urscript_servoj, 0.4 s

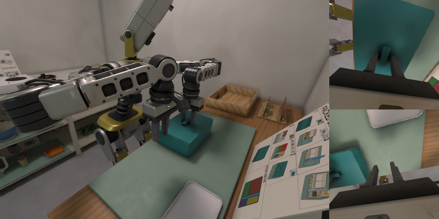R joints 97 55 -79 117 -78 103 -115, 374 -211 164, 0 0 -100, -2 -100 0, 34. L joints 94 20 -88 110 -85 93 -1, 356 20 103, 0 1 -100, 100 -2 0, 34. Torso joints 383. Base. Camera 607 -533 449, -51 74 -44, 81 58 4
servoj([1.6935, 0.9589, -1.3729, 2.0484, -1.3657, 1.8011, -2.0053]) # right
rq_move(176) # right
servoj([1.6436, 0.3530, -1.5282, 1.9174, -1.4835, 1.6167, -0.0256]) # left
rq_move(175) # left
set_torso([0.383])
set_base([0.000, 0.000, 0.0000])

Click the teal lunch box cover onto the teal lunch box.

servoj([1.6923, 0.9591, -1.3735, 2.0491, -1.3670, 1.7999, -2.0054]) # right
servoj([1.6498, 0.3521, -1.5220, 1.9157, -1.4750, 1.6234, -0.0270]) # left
set_base([0.000, 0.000, -0.0004])
